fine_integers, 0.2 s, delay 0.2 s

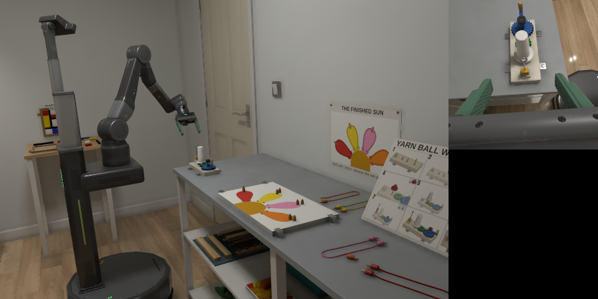R 484 15 186, 0 -70 -71, -100 1 -1, 90. Base. Camera -229 -1999 551, 40 89 -22, 90 -42 -6
48422,1542,18604,17557,-17703,7289,9013,0,0,0

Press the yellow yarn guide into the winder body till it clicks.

48428,1813,19451,17519,-17703,7282,9013,10,4,1
